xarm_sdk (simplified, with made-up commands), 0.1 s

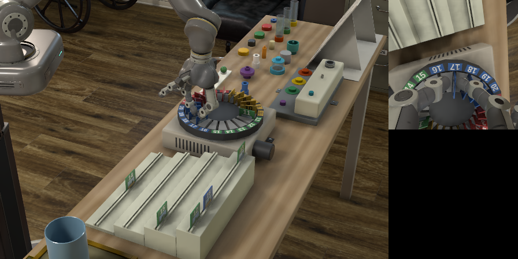R 576 57 154, -5 5 -100, -77 63 7, 9, tips 0 -17 175, 30 124 157, 0 15 178, -30 121 161. Base. Camera 678 -1537 1104, -6 84 -54, 100 7 0
arm.set_servo_cartesian([576.3, 56.8, 153.9, 175.8, 0.6, -129.5])
arm.set_gripper_position(50)
arm.move_thumb(0.0, -17.1, 175.3)
arm.move_index(30.3, 124.1, 157.4)
arm.move_middle(0.0, 15.2, 177.7)
arm.move_ring(-30.3, 120.7, 160.6)
base.move(0.0, 0.0, 0.0)

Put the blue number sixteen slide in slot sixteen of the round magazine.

arm.set_servo_cartesian([580.1, 18.7, 166.4, 175.8, 0.6, -127.7])
arm.set_gripper_position(65)
arm.move_thumb(0.0, -19.0, 175.3)
arm.move_index(30.3, 123.5, 157.7)
arm.move_middle(0.0, 16.2, 177.7)
arm.move_ring(-30.3, 124.8, 157.2)
base.move(-0.1, 0.0, 0.0)
